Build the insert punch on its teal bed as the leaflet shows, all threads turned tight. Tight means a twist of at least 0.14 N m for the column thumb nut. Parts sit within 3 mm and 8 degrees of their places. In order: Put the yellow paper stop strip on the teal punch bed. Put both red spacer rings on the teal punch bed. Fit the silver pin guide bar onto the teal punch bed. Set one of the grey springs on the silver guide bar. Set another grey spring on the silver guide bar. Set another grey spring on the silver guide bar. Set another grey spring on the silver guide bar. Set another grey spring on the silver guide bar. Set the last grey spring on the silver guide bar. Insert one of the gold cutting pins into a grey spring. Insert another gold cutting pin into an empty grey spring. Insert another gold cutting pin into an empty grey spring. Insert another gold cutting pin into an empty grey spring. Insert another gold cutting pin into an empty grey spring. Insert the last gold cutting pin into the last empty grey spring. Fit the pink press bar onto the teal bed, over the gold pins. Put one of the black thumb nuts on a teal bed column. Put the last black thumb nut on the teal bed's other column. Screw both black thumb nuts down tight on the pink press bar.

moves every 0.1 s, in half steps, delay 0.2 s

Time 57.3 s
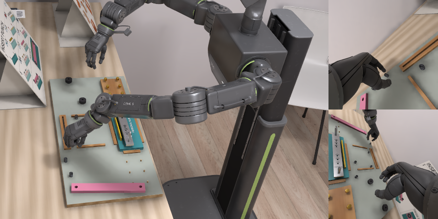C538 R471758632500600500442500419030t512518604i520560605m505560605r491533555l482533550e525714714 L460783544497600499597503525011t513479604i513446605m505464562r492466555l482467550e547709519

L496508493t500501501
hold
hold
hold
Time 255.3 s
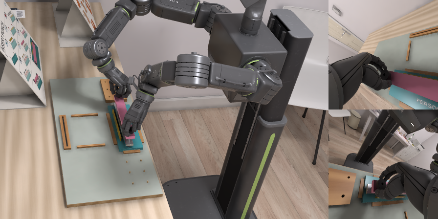C538 R495775613500600500597500477027t512519604i520559605m506559605r492534555l482532550e507708676 L508775563500600500546500589027t513481604i520442605m506441605r492466556l482467550e546686530

R502498499501486502500m500496500 L501498497500486500500i500499500m500504500
R504498501500498500500t501504499i499500500m500499500 L501498497500496500500t501495499i500502500m500501500l500500499e499488515
R503498501500514500500t501514497i499496499m499496498r500500498l501501499 L500498500500514500500t502484496i499506498m499504498r500500498l500500498
R503500501500552500500t501515497i499495499m499495498l501500498 L500500500500552500500t502480495i499508498m499506498l501500498
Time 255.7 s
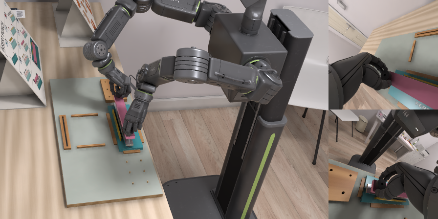C538 R495775613500600500599500486024t512519604i520556605m506556605r492534555l482532550e507703671 L508775563500600500537500593024t512482605i520445605m506445605r492466556l482467550e545684533

R502500499500590500500t501512497i499496499m500496498r500500497e510514575 L500500500498592501500t501484496i499506498m500504498r500500497l501500498
R504498499500620500500t503513497i499495499m500494498l501500498e522526609 L502498499500620500500t502483495i499507498m500504498l501500498e544502418
R502498499500636500500t503516496i499493498m500493498r500500498l501500498 L503500501500636500500t502480494i499508498m500505498r500500498e561538374
R501498497500642500500t504518495i499492498m500492497r500500498 L503500501500642500500t502477492i499509497m500506497r500500498l500500498e579576345
